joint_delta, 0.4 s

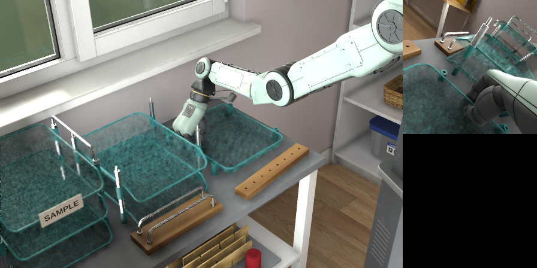R joints -20 43 38 32 -89 -103, 606 298 25, 3 -7 -100, -51 86 -8, 0, tips 20 45 148, 28 63 150, 5 62 148, -16 59 145. Torso joints 638. Base. Camera -743 680 1032, 79 -24 -56, -31 -95 -3

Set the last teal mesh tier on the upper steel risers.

R477476569408487544500t502515495i499489496m500498499r500498499 B500500500
